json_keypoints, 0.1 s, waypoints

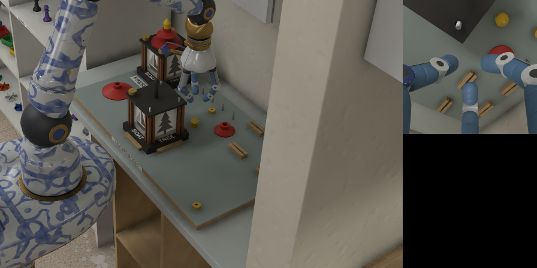R 482 4 168, 1 -2 -100, 100 8 1, 28, tips 0 -22 146, 19 10 146, -19 11 146. Base. Camera -397 -1144 1173, 49 62 -62, 81 -58 5
{"arm": {"points": [481.1, 6.2, 288.0, 458.4, 2.0, 167.8, 505.9, 5.7, 168.2], "thumb": [0.0, -22.1, 146.2], "index": [18.9, 10.5, 146.4], "middle": [-18.7, 11.3, 146.4]}, "base": [0.0, 0.0, 0.000]}

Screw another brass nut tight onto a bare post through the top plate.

{"arm": {"points": [534.9, 24.7, 241.3, 520.5, 6.4, 121.3, 551.5, 41.3, 121.3], "thumb": [0.0, -21.7, 146.2], "index": [19.4, 10.3, 146.7], "middle": [-17.7, 11.3, 146.3]}, "base": [0.5, -0.5, 0.001]}
